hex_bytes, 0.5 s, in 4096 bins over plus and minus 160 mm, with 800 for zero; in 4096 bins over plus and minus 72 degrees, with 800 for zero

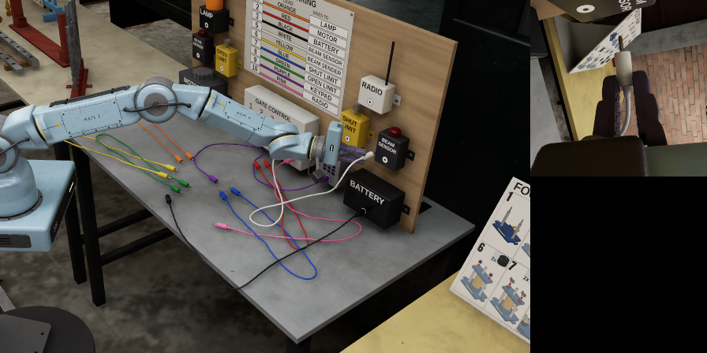R 273 784 1305, 96 3 -28, 3 -100 -2, 12. Base. Camera 1004, 3 55 84, 100 -5 0

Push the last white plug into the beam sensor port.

89C80D8647EA83B7EFFED800800800
